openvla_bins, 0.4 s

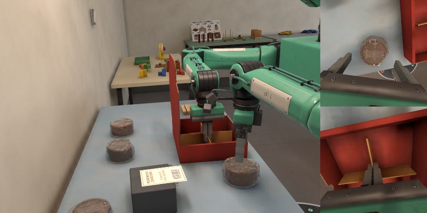R 168 111 1034, 7 94 32, -100 8 -3, 2. L 229 115 817, 2 94 34, 35 -33 88, 110. Base. Camera 492, -6 -94 -32

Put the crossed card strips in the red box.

127 128 128 128 128 128 0 128 143 133 128 128 128 255 128 128 128
